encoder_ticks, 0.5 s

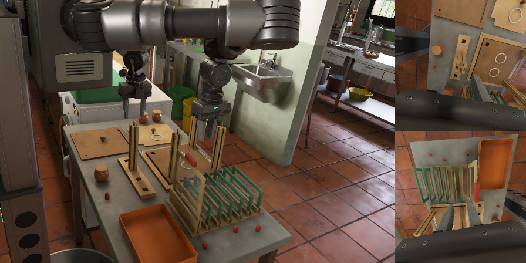R joints 104 44 -122 132 -67 -7 78, 391 -296 307, 0 0 -100, -100 -9 0, 30. L joints 93 -10 -112 126 -70 -11 129, 288 8 268, 0 0 -100, 100 -8 0, 52. Torso joints 927. Base. Camera -184 -975 762, 56 70 -45, 81 -57 12
3234,2554,658,3549,1289,1970,2938,30,3102,1933,769,3481,1256,1924,3513,52,927,0,0,2048

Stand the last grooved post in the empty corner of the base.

3234,2554,658,3549,1289,1970,2938,30,3061,1932,736,3448,1263,1888,3481,52,927,0,0,2048
